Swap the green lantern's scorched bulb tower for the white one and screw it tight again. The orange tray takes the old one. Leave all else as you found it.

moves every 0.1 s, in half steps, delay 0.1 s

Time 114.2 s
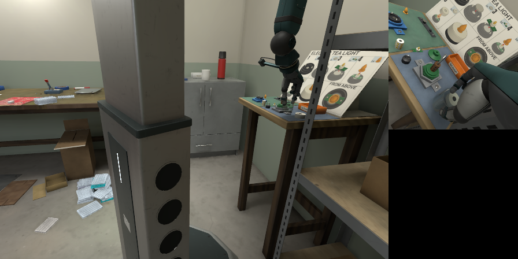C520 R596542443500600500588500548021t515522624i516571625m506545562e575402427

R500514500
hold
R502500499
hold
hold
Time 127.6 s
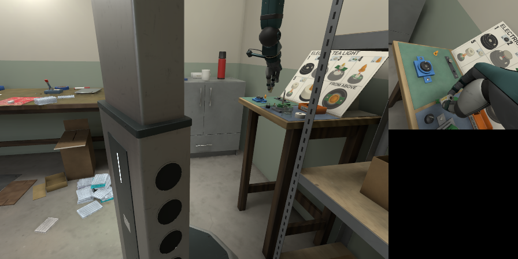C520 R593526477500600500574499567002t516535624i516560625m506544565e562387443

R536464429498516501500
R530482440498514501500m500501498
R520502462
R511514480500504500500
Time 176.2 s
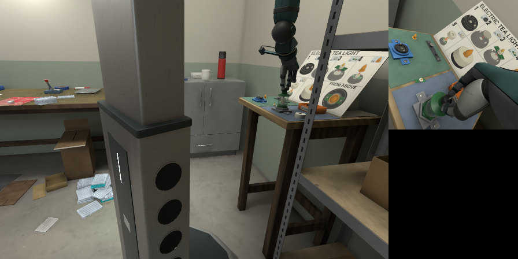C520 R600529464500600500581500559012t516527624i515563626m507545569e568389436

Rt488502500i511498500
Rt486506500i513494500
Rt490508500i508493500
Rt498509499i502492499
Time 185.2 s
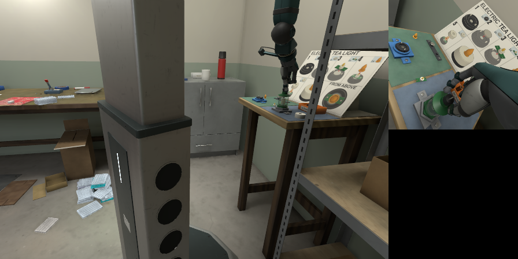C520 R600530464500600500581500559001t502535624i529558625m507544577e568390436

Rt508506500i495494499
Ri496495498
Rt508504499i496495498
Rt509505498i496495497
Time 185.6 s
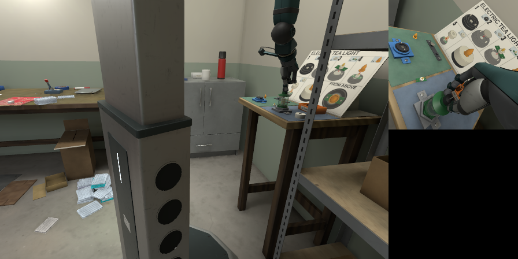C520 R600530464500600500581500559000t505536625i525557625m507544577e568390436

Rt510505498i495495497
Rt510506498i494494497
Rt510507498i495493498
Ri496493498
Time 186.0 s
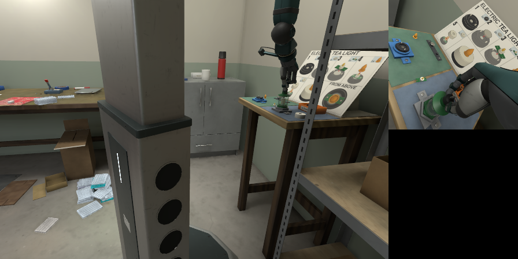C520 R600530464500600500581500559005t511532625i519561625m507544577e568390436

Rt508509497
Rt504499500i498501500
Rt503496500i499504500
Rt501496500i499505500
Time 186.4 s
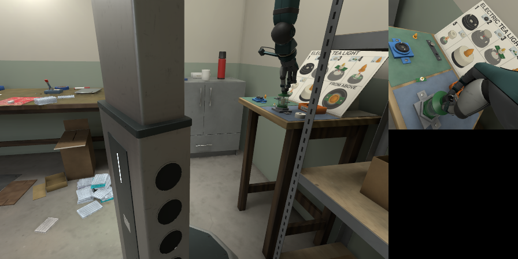C520 R600530464500600500581500559007t516531625i515562626m507544577e568390436

Rt497497499i502503499
Rt490500500i508500500
Rt486504500i513496500
Rt486507500i512494500
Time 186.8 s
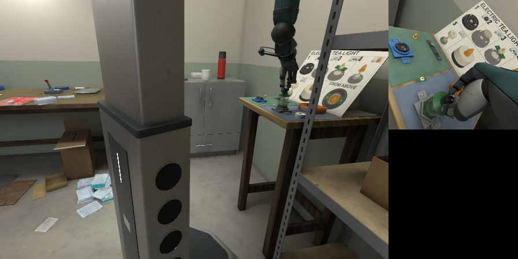C520 R600530464500600500581500559012t510528624i520565625m507544577e568390436

Rt493508499i506493499
Rt501509499i499492499
Rt507510499i495490498
Rt509506500
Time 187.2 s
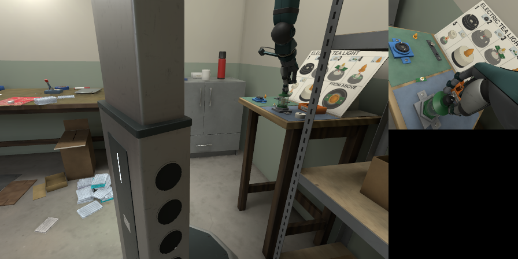C520 R600530464500600500581500559000t503537624i527557625m507544577e568390436

Rt508505500i496494498
Rt508505499i496495498
Rt509505499i496495498
Rt509505498i495495497
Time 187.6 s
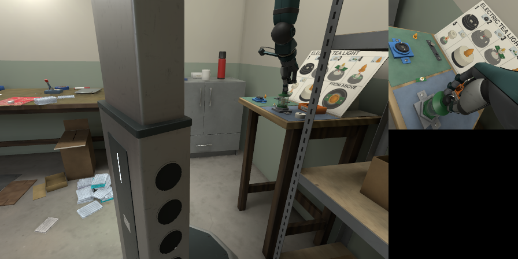C520 R600530464500600500581500559000t505536624i525558625m507544577e568390436

Rt510506498i495494497
Rt510506497i494494497
Rt510508497i495493497
Rt509509497
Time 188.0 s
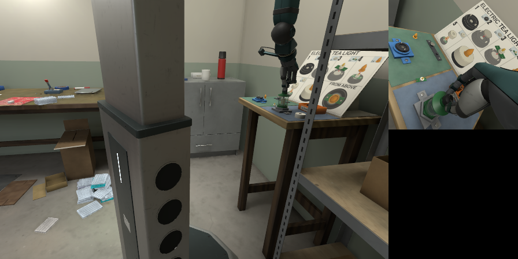C520 R600530464500600500581500559005t512532624i517561625m507544577e568390436

Rt505500500i498501500
Rt503497500i500503500
Rt501495500i499505500
Rt499496500i500504500
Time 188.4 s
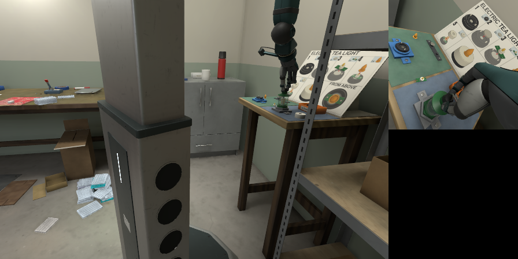C520 R600530464500600500581500559009t516530624i515563625m507544577e568390436

Rt493498500i505502500
Rt487503500i511498500
Rt486506500i514494500
Rt490508500i509493500
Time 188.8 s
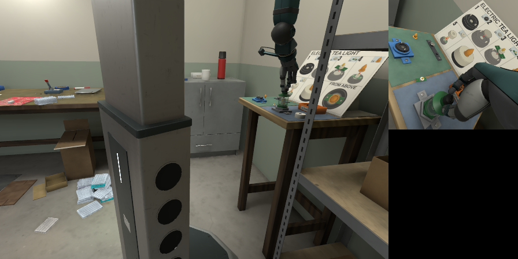C520 R600530464500600500581500559011t507528624i523565625m507544577e568390436

Rt498509499i502492499
Rt505510499i496490498
Rt508510499i494490498
Rt508505500i496494499
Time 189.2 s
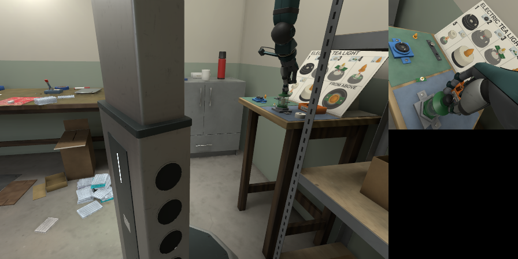C520 R600530464500600500581500559000t503537624i527557625m507544577e568390436

Rt508504499i496495498
Rt509504499
Rt509505498i495495497
Rt510505498i495495497
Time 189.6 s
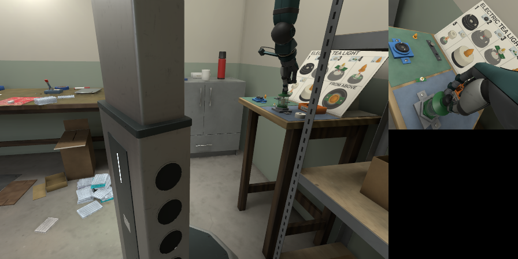C520 R600530464500600500581500559001t506535624i524558625m507544577e568390436

Rt510506498i494494497
Rt510507498i495493498
Rt509509498
hold
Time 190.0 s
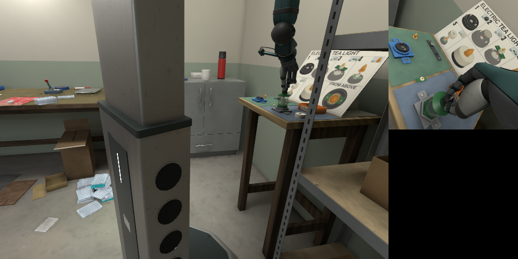C520 R600530464500600500581500559006t514532625i516561625m507544577e568390436

Rt503499500i499502500
Rt502496500i499505500
Rt501495499
Rt496497499i503503499
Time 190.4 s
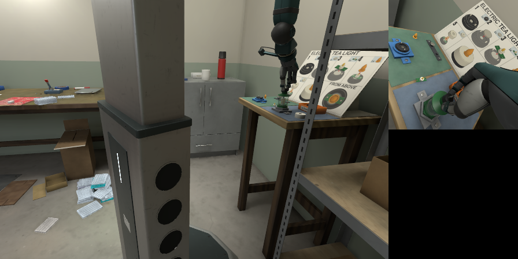C520 R600530464500600500581500559009t516530625i515564626m507544577e568390436

Rt489500500i509499500
Rt485505500i513495500
Rt487507500i511494500
Rt495508499i505493499
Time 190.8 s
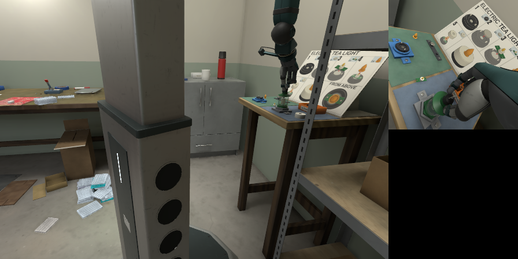C520 R600530464500600500581500559009t504530624i526563626m507544577e568390436

Rt503509499i498492498
Rt508510499i495490498
Rt508506500
Rt507505500i496494499
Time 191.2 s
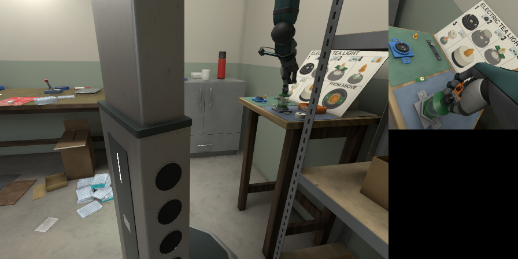C520 R600530464500600500581500559000t504537624i527557625m507544577e568390436

Rt508504500i496495498
Rt509505498i495495497
Rt509505498i495495497
Rt510506497i495494497
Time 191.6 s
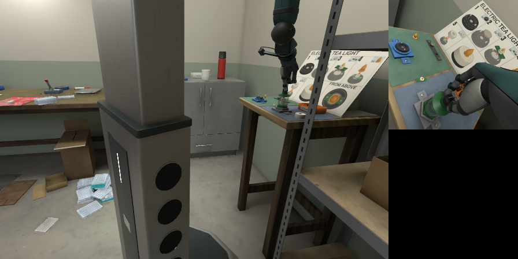C520 R600530464500600500581500559002t507534624i523559625m507544577e568390436

Rt510507497i495494497
Rt510508498i496493498
hold
Rt504500500i498501500
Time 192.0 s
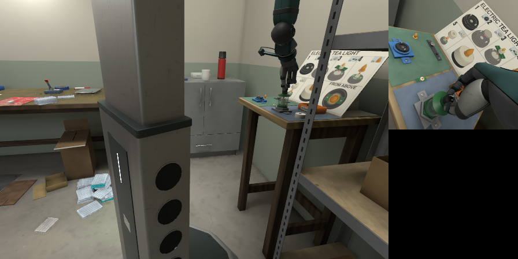C520 R600530464500600500581500559006t514532624i517561625m507544577e568390436

Rt503497500i498504500
Rt503495500i499505500
Rt499496500i501504500
Rt492499500i507501500
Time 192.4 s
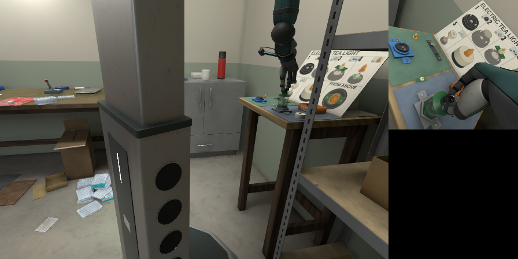C520 R600530464500600500581500559011t516528624i515565625m507544577e568390436

Rt487503500i512497500
Rt486507500i513494500
Rt492508499i508493499
Rt499509499i500492498
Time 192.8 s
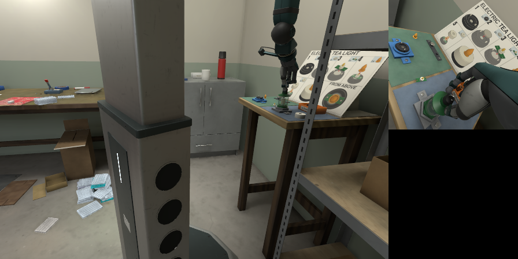C520 R600530464500600500581500559005t501532625i529561625m507544577e568390436

Rt506510499i495490498
Rt508509499i494490498
Rt508505500i496494499
hold
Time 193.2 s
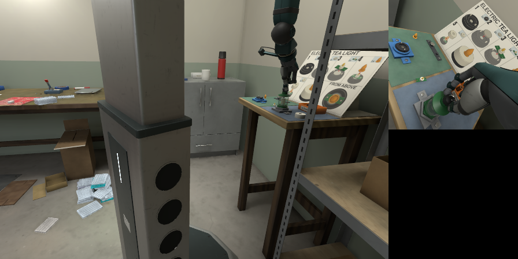C520 R600529464500600500581500559000t504537624i526557625m507544577e568390436

Rt508505499i496495498
Rt509505498i496495497
Rt510505498i495495497
Rt511505498i495494497
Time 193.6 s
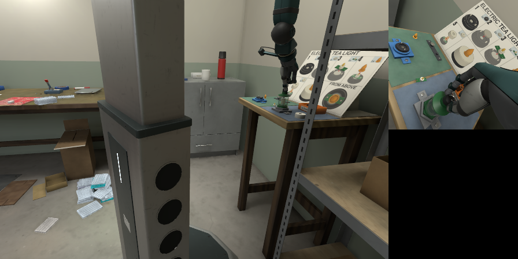C520 R600530464500600500581500559002t506535624i523559625m507544577e568390436

Rt511506498i495494498
Ri496493498
Rt510508498i497493498
Rt506506498i498495498
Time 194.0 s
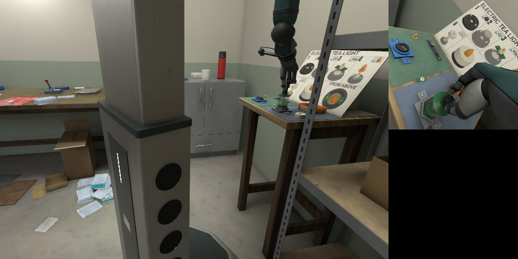C520 R600530464500600500580500559005t510532624i517561625m507544577e568390436

Rt505499499i499501499
Rt504495500i500506500
hold
hold
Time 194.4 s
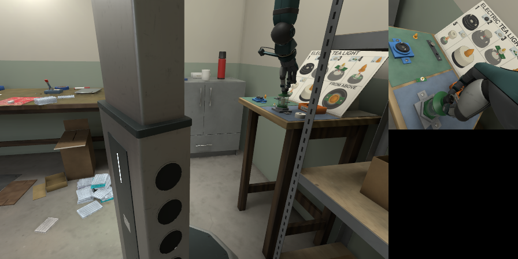C520 R600530464500600500581500559011t514528624i516565625m507544577e568390436

Ri499501500
Rt501499500
Rt500501500i501500500
Rt501500500i500501500m500500499
Ri499500500m500499498
Ri499500500m499500497
R500492500t500488500i499512500
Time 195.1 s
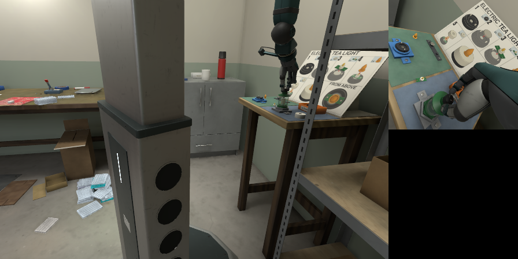C520 R600530464500600500581500559013t515527624i515567625m507544575e568390436

R500478500t500487500i500513500
R497458499
R497436497t500495500
R486428489t500492500i500507500
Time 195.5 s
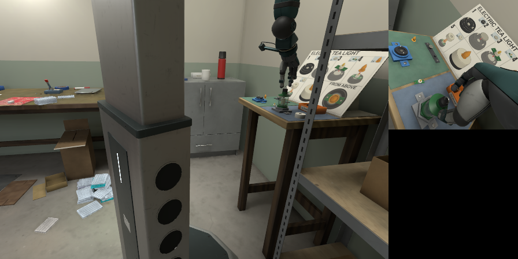C520 R599519463500600500581500559032t515515624i515579625m506544574e567382435

R469436475t500484500i500515500
R452450462
R440466455
R443478456
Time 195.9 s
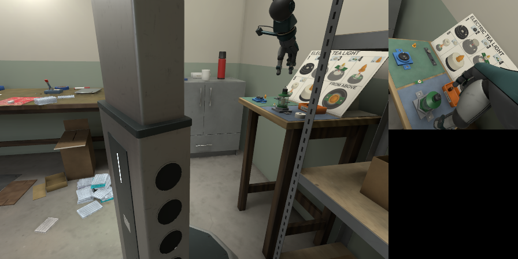C520 R589510455501600500581499559054t515500624i515594625m506544574e564370433

R457486467
R474494481
hold
R497500499
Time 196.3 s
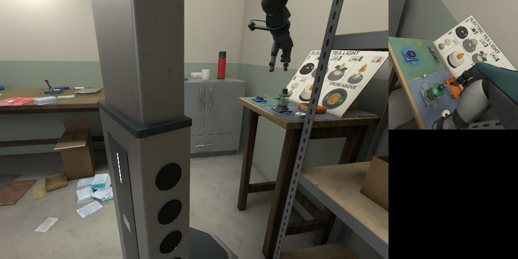C520 R584508452501600500581500559055t515499624i515594625m506544574e564367432

hold
hold
hold
hold
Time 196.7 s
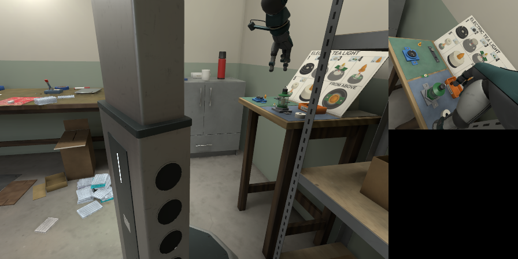C520 R584508452500600500581500559055t515499624i515594625m506544574e563367432

hold
hold
hold
hold
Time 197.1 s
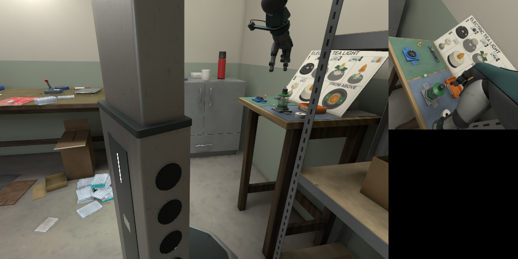C520 R584508452500600500581500559055t515499624i515594625m506544574e563367432

done
